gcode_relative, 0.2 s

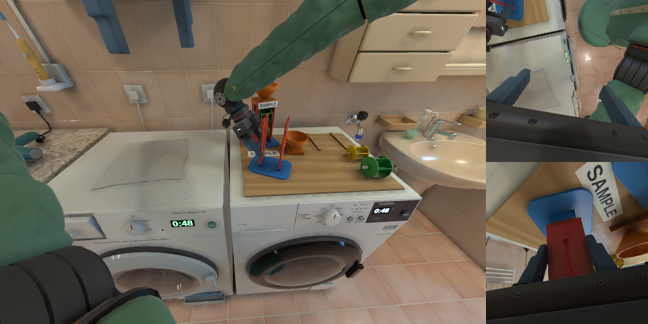R 610 146 933, 0 -58 -82, 100 1 0, 59. L 344 233 1240, 0 0 -100, -100 -1 0, 110. Head 21 37. Camera 138 36 1243, 74 28 -61, 36 -93 0

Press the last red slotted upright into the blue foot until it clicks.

T1 G91 G1 X1.1 Y1.5 Z6.4 A0.0 B0.0 C0.0 S49.2
T2 G91 G1 X1.3 Y0.1 Z-0.4
